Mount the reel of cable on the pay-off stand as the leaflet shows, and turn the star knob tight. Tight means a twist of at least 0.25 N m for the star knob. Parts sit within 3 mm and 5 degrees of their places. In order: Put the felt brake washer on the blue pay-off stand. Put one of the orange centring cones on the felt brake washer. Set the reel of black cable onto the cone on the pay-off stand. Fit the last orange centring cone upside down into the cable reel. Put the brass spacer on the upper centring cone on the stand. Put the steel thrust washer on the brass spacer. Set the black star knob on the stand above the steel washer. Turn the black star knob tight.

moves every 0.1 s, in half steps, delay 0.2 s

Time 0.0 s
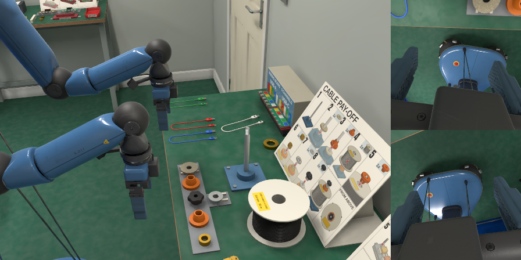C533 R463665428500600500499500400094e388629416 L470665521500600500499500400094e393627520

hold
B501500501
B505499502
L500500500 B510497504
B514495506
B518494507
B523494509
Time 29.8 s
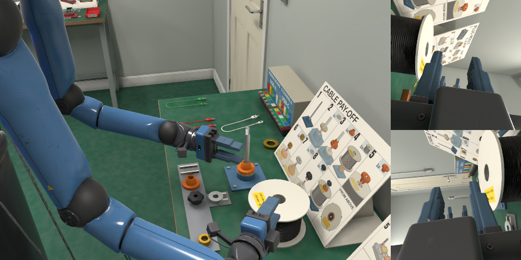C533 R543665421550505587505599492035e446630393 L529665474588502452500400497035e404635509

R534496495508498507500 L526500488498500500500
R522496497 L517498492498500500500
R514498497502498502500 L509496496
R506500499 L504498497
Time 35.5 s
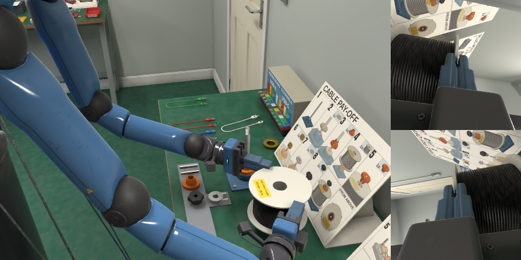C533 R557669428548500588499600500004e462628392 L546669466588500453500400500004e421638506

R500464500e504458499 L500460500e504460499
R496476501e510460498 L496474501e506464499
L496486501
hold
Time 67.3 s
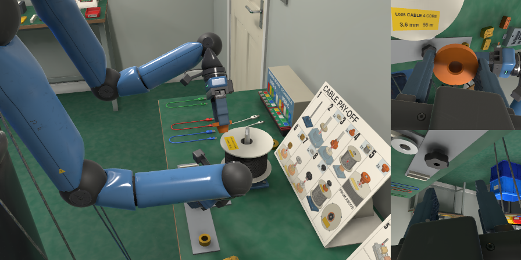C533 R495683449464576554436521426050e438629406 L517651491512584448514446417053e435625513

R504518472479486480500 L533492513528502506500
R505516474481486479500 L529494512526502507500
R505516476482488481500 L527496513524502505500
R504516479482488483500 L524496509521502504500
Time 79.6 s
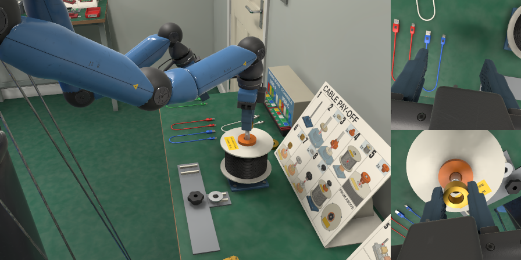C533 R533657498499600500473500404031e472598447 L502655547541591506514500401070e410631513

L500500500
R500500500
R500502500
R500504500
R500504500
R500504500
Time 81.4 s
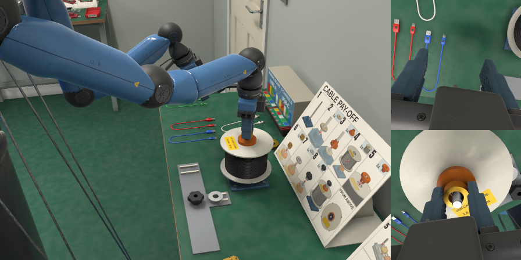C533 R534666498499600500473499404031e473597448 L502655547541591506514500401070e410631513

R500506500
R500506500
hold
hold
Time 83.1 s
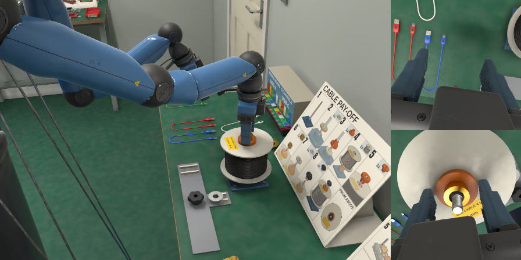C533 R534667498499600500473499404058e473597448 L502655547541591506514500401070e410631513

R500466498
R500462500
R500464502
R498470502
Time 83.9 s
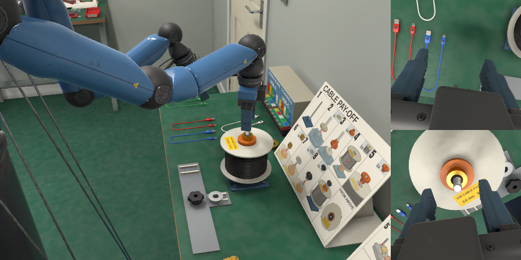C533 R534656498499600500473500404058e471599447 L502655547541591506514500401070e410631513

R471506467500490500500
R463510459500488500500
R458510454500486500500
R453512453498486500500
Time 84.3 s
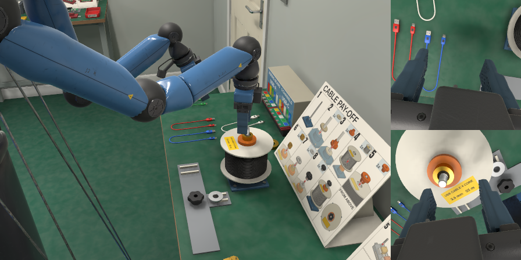C533 R528656492500600500479500402058e465608441 L502655547541591506514500401070e410631513

R451512453498484500500
R451514453500482500500
R454514455500484502500
R457516460498484502500
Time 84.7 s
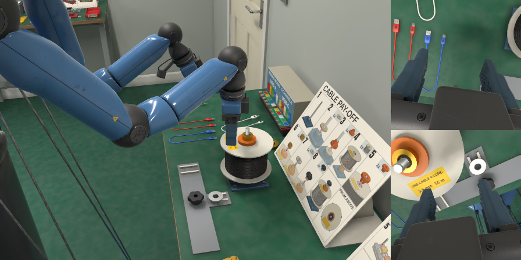C533 R518659482500600500491500400058e455618432 L502655547541591506514500401070e410631513

R464518465498484500500
R474518475500486500500
R483518485500488500500
R490524492500490500500
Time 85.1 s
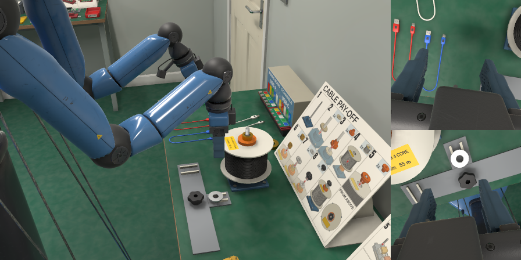C533 R509663473500600500503500400058e447624426 L502655547541591506514500401070e410631513

R495530497500490500500
R498534498500490500500
R498538498500490500500
R496544499500490500500
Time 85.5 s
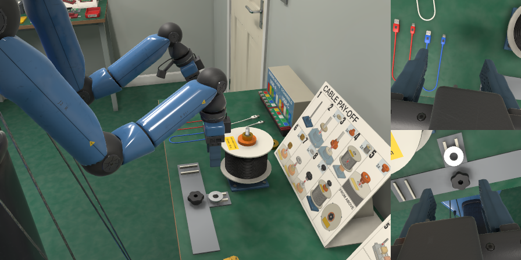C533 R507668472500600500511500401058e445625424 L502655547541591506514500401070e410631513

R496548499500492500500
R498546498500492500500
R498544498500494500500
R500540498500496500500
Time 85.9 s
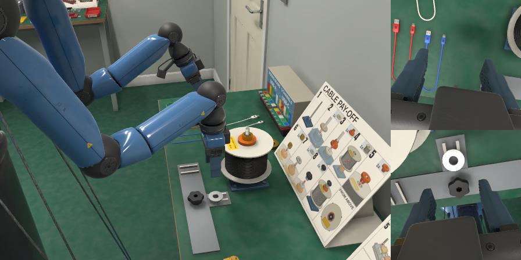C533 R507679472500600500518500402058e443625423 L502655547541591506514500401070e410631513

R500536498
R500532498502498500500
R500530500
R500528502
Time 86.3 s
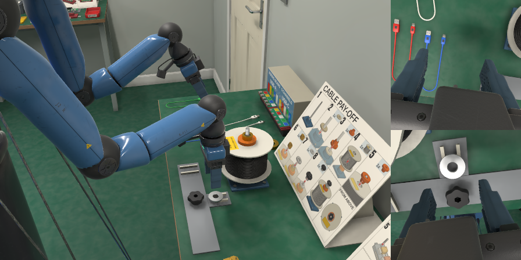C533 R506687471499600500521500402058e443626423 L502655547541591506514500401070e410631513

R500526502
R502526502
R505522503
R505516503
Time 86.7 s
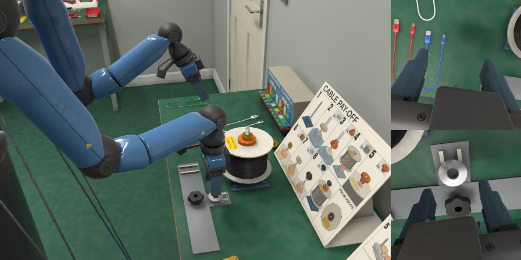C533 R506694472499600500522500402058e444625423 L502655547541591506514500401070e410631513

R502510502
hold
hold
hold
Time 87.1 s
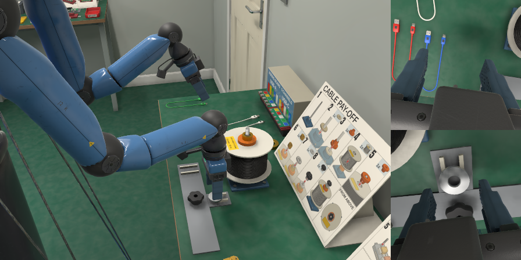C533 R507697472499600500522500402058e445625424 L502655547541591506514500401070e410631513

hold
R500502502
R500504502
R498508502
R498510500
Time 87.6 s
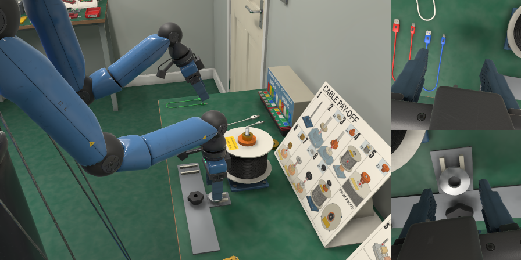C533 R507698472499600500522500402058e445625424 L502655547541591506514500401070e410631513

R498512500500500498500
R500514498
R500516498
R500516500
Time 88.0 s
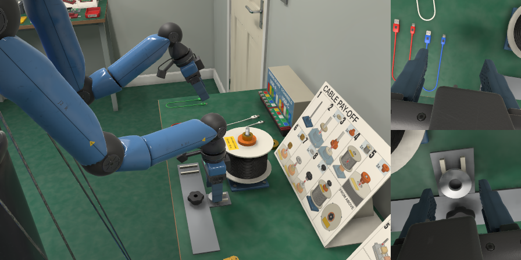C533 R507700472500600500521500402058e445625424 L502655547541591506514500401070e410631513

R500516502
R498514502
R498508502
R498506500
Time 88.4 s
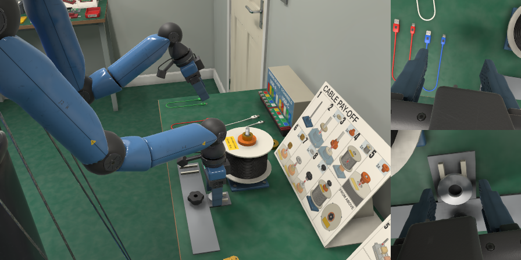C533 R507704473500600500521500402058e446624425 L502655547541591506514500401070e410631513

R500502500
hold
hold
R500500500498500500475
hold
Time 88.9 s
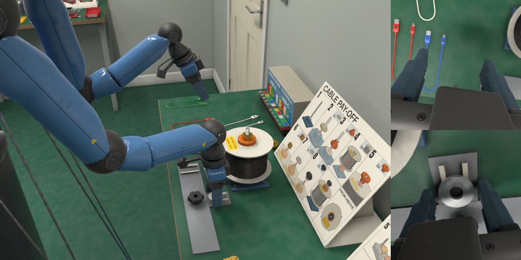C533 R507705473500600500521500402058e446624425 L502655547541591506514500401070e410631513

hold
hold
hold
hold
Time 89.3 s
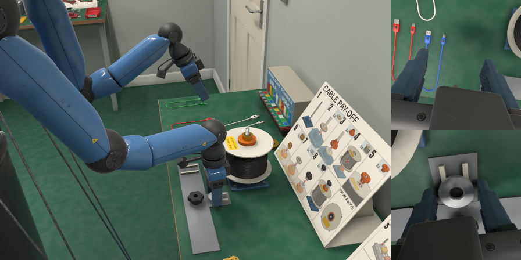C533 R507705473500600499521499402043e446624426 L502655547541591506514500401070e410631513

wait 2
R498496500
R498492498
R498484498
R498476498
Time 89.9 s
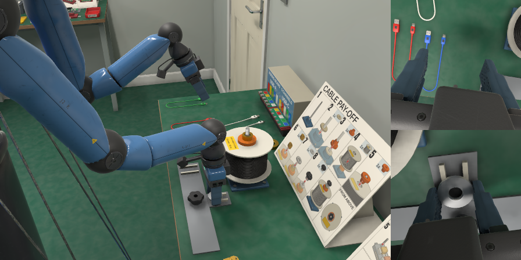C533 R507704473500600499521499402043e446624425 L502655547541591506514500401070e410631513

R498472498
R500470500500500498500
R502468498
R501468496
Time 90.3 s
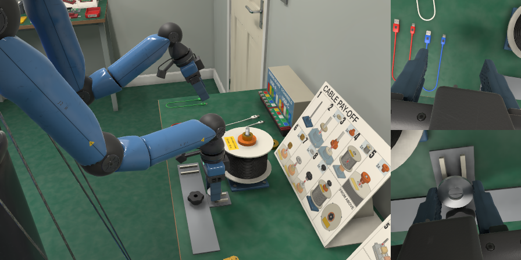C533 R507698473501600499521499402043e444625424 L502655547541591506514500401070e410631513

R499466496
R499464496
R500462500
R500458502
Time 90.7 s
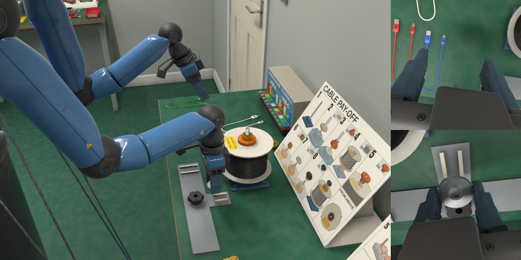C533 R507691472501600499521499402043e443626423 L502655547541591506514500401070e410631513

R503456504
R504454501
R504452501
R505452503
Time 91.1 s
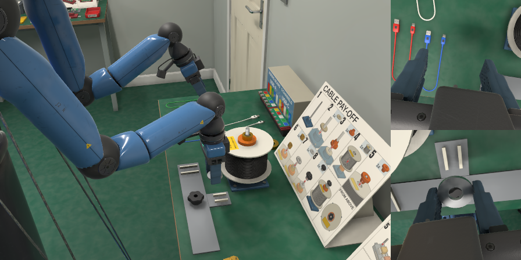C533 R507681472501600499521499402043e443625423 L502655547541591506514500401070e410631513

R503454505
R501456504
R503460505
R506464507
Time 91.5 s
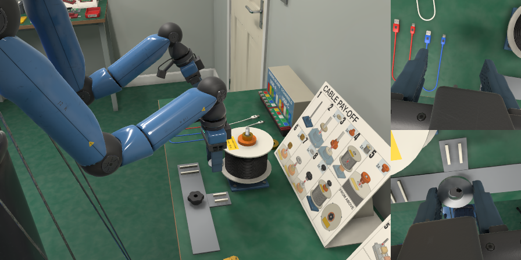C533 R508671473501600499521499402043e445625424 L502655547541591506514500401070e410631513

R510468510
R513470514
R519470521
R522472526
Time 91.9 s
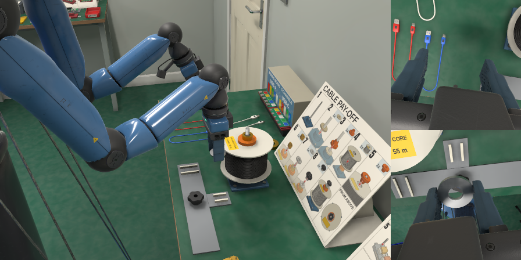C533 R510664475501600499521499402043e448623427 L502655547541591506514500401070e410631513

R527474529
R527478529
R527482531502500500500
R529488531
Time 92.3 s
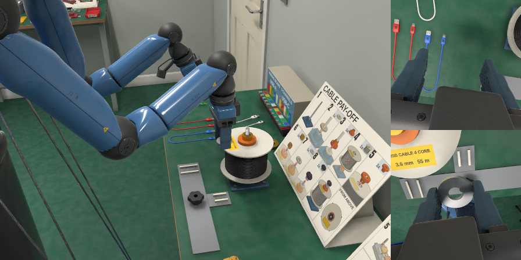C533 R516658481501600499522499402043e454618433 L502655547541591506514500401070e410631513

R531492532
R534494536
R536494537
R534496536
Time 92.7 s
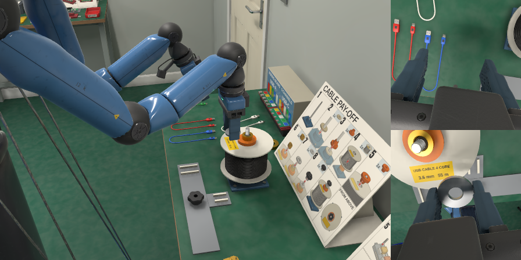C533 R523656489501600499522499402043e461612439 L502655547541591506514500401070e410631513

R529498531
R524498526
R518500517
R512504510
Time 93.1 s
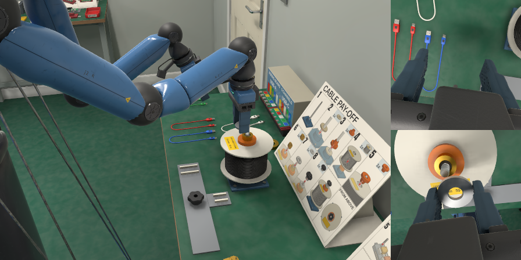C533 R530656496501600499521499402043e468604445 L502655547541591506514500401070e410631513

R510508508
R508508507
R505506505
R503506504
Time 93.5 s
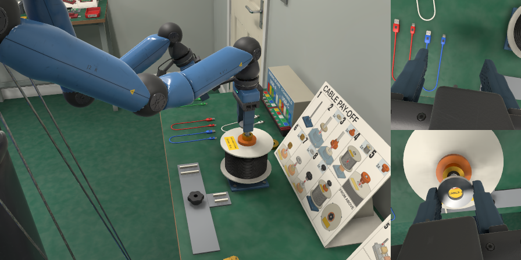C533 R532658498501600500521499402043e470601447 L502655547541591506514500401070e410631513

hold
hold
hold
hold
R500500498
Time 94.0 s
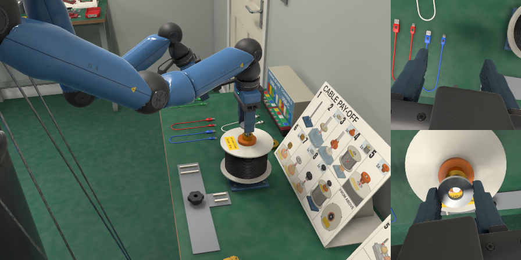C533 R532659498501600500522500402043e470600447 L502655547541591506514500401070e410631513

hold
R500502498
R500504498
R500506498
R500504498
R502506500
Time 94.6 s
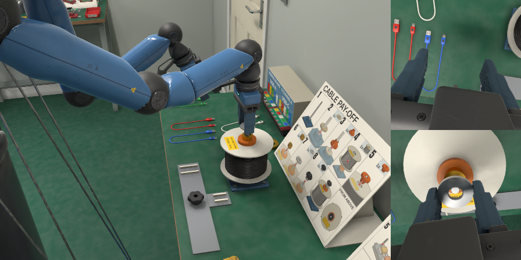C533 R532660498501600500522499402043e470600447 L502655547541591506514500401070e410631513

R502506500
R500508500
R500510500
R498510500
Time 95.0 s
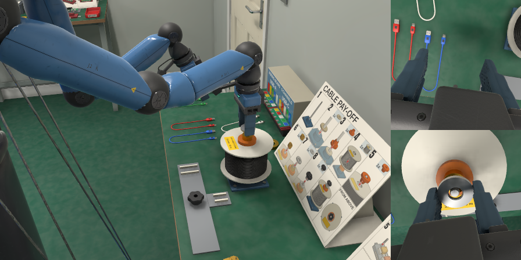C533 R533661498501600500521500402043e470600447 L502655547541591506514500401070e410631513

R500510500
R500512498
R502510498
R500508498
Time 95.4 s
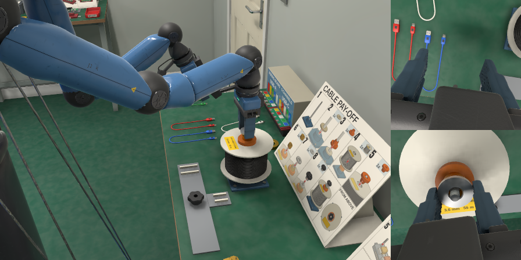C533 R533664497501600500522499402043e470600447 L502655547541591506514500401070e410631513

R500506500
R500504500
R500502500
hold
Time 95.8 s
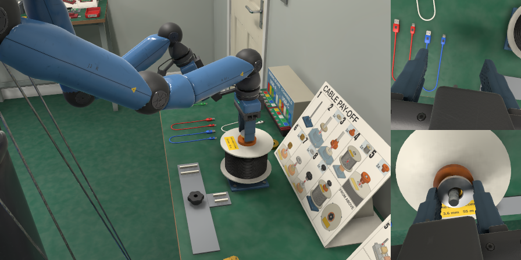C533 R533666497501600500521500402043e470600447 L502655547541591506514500401070e410631513

hold
hold
hold
R498500502
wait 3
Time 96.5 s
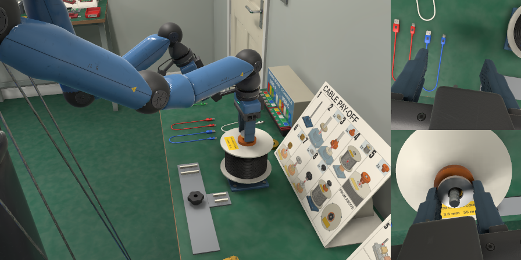C533 R533666498501600500521499402043e471600447 L502655547541591506514500401070e410631513

R498498500500500500515
hold
R500500500
hold
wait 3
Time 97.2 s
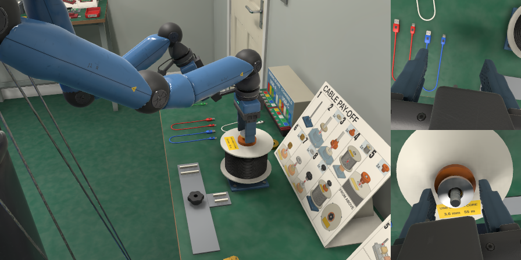C533 R533666498501600500521499402058e470600447 L502655547541591506514500401070e410631513

hold
R500492500
R500484502
R500476502
R500468502
R498466500
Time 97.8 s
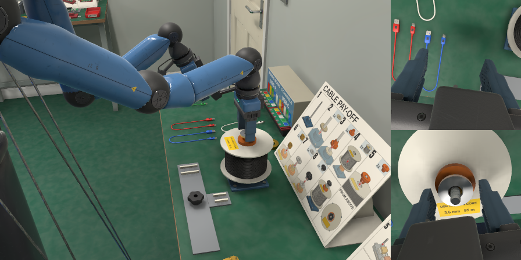C533 R533664498501600500521499402058e470600447 L502655547541591506514500401070e410631513

R498466500
R498474498
R498484498
R495494495500498500500
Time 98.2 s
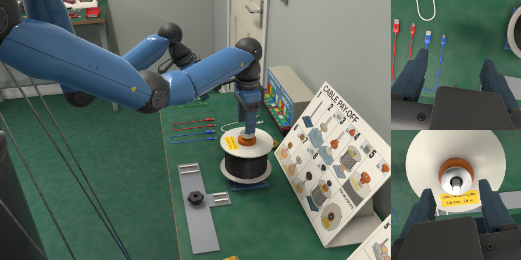C533 R533656498501600500521500402058e470600447 L502655547541591506514500401070e410631513

R490500492500494500500
R480506482500488500500
R470508476500484500500
R461510469498480500500
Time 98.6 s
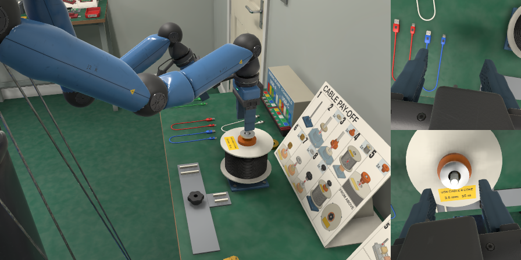C533 R531655497501600500525500403058e468604445 L502655547541591506514500401070e410631513

R456510464498476500500
R451514461500474502500
R449518460500472502500
R449518460500472500500
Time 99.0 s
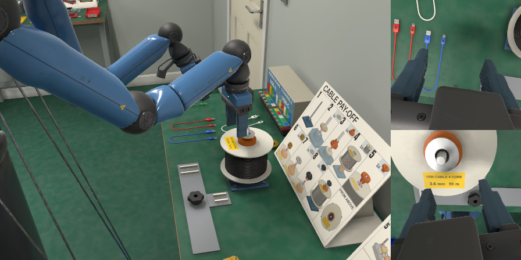C533 R522658490501600500541499409058e459613438 L502655547541591506514500401070e410631513

R449518462498472500500
R452518465498472502500
R457516470500474502500
R466518476500478500500
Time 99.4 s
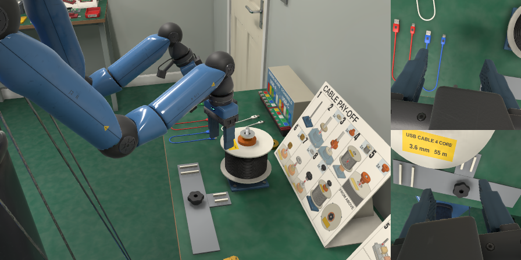C533 R511662481501600500559499420058e449621430 L502655547541591506514500401070e410631513

R474520481498480500500
R479522486498482500500
R481524490500484500500
R484528491500484502500
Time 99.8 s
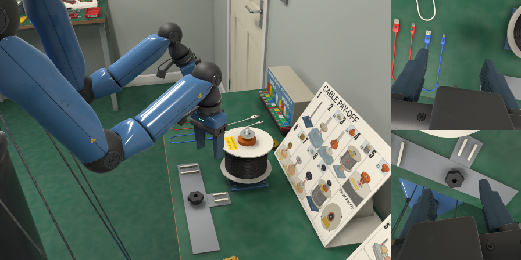C533 R503666476501600500572499431058e443625425 L502655547541591506514500401070e410631513

R484532491500484502500
R486536491500486500500
R488538490500486500500
R488536492500486500500
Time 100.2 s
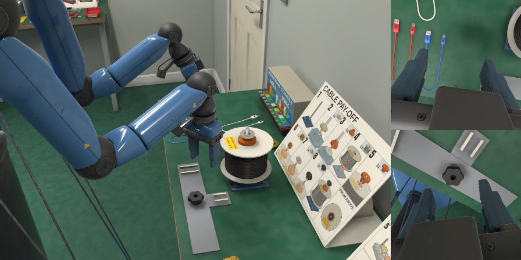C533 R500673474500600500580500440058e440627422 L502655547541591506514500401070e410631513

R488536492500486500500
R488538492500486500500
R490538492500486500500
R491536494500488500500
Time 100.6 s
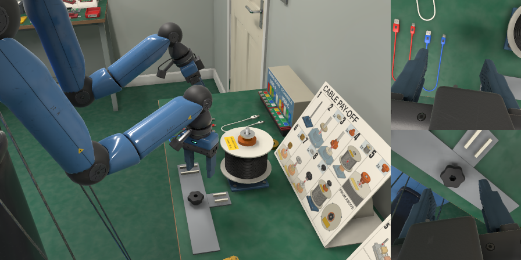C533 R497681472500600500586500449058e437628420 L502655547541591506514500401070e410631513

R491534496500488500500
R491530496500490500500
R493526495500492500500
R493524495500492500500
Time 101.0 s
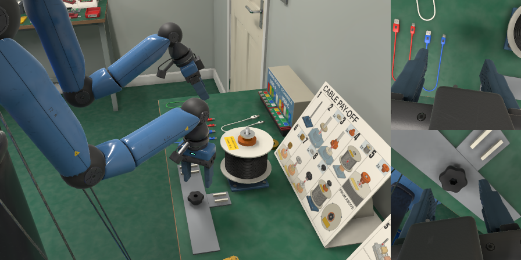C533 R495689471500600499591500458058e435629418 L502655547541591506514500401070e410631513

R493520495500494500500
R495512497502496500500
R498506498
hold
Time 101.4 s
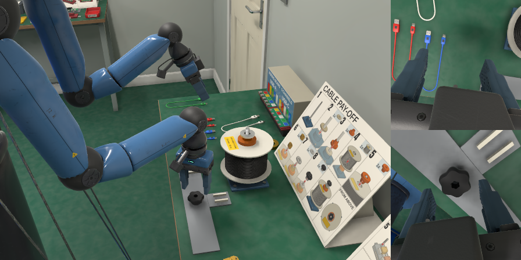C533 R494694470500600499593500463058e434629417 L502655547541591506514500401070e410631513

R500500500
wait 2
R500500500
R500502500
R500506500
R500510500
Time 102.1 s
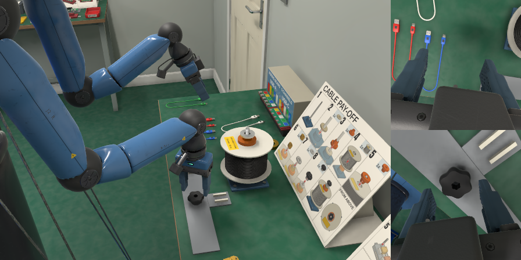C533 R494695470500600500593500463058e434629417 L502655547541591506514500401070e410631513

R500512500
R500514500
R500516500
R500516500
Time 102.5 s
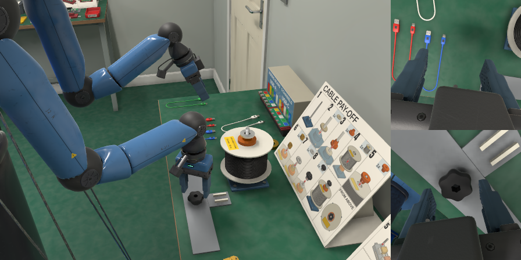C533 R494697470500600500593500463058e434629418 L502655547541591506514500401070e410631513

R500516500
R502516500
R500514500498500500500
R500510500
